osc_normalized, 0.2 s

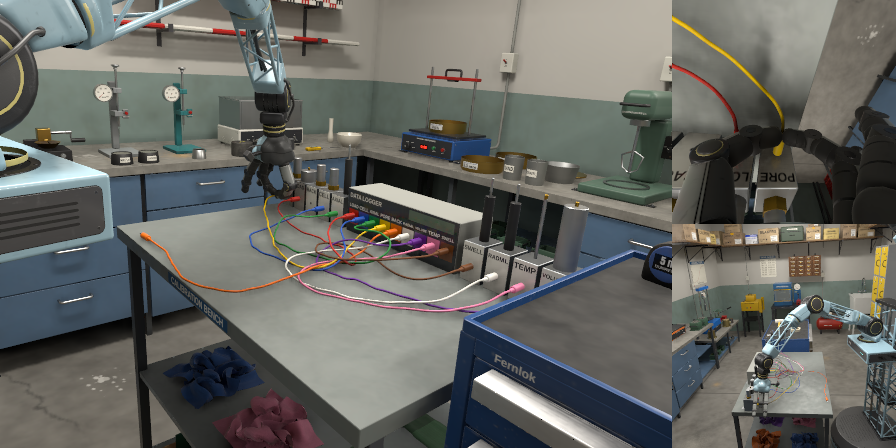R 868 341 884, 14 9 -99, 5 99 10, 0, tips 0 -15 159, 30 100 174, 0 8 160, -30 107 171. Base. Camera -106 -686 1242, 74 61 -29, 65 -76 6

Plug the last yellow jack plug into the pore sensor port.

[0.026, -0.006, 0.003, 0.000, 0.000, 0.000, 1.00, 0.000, 0.000, 0.000, 0.000, -0.016, 0.010, 0.000, 0.000, 0.000, 0.000, -0.006, 0.001, 0.000, 0.000, 0.000]
